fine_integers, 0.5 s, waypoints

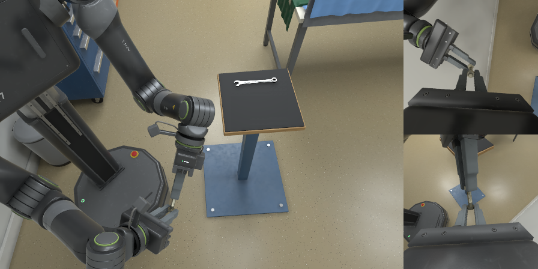R 548 32 157, -7 70 -71, 97 20 11, 16. L 534 74 193, 22 -69 -69, -54 50 -67, 16. Camera 751 -19 824, -38 35 -86, 74 67 -5
54764,3175,15706,-15375,-19815,-7474,1570,53419,7431,19330,9546,-27055,12257,1597

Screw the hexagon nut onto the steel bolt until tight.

54770,3132,15711,-15382,-19833,-7468,32,53490,7400,19292,921,-31077,12719,3097
